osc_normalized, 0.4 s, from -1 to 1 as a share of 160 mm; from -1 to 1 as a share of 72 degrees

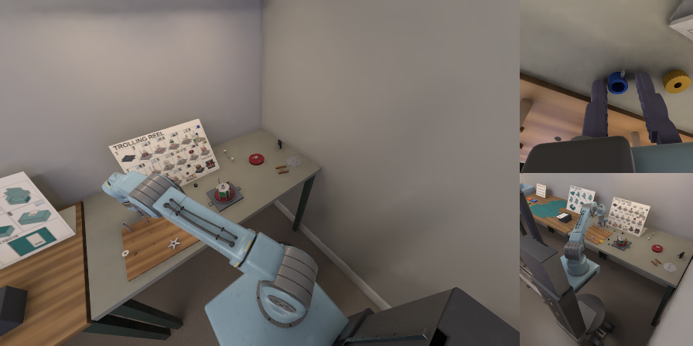R 690 292 817, 0 0 -100, 63 -78 0, 27. Base. Camera 5 135 1513, 57 -44 -70, -61 -79 0

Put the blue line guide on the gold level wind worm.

[0.009, -0.007, -0.001, 0.000, 0.000, 0.000, 0.26, 0.000, 0.000, 0.000]
